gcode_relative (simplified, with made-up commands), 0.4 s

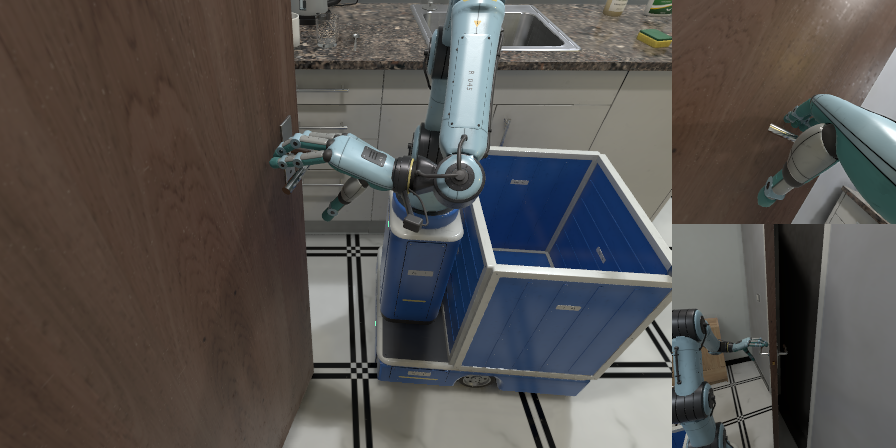R 547 396 1000, 75 -15 -64, 63 -12 77, 114, tips 18 -13 147, 25 124 148, 5 125 149, -15 125 145, -33 123 122. Camera 449 968 1464, 5 -72 -69, -100 -8 1

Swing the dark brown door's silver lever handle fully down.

G91 G1 X1.2 Y-1.2 Z-7.1 A-2.8 B0.9 C0.0 S114.2
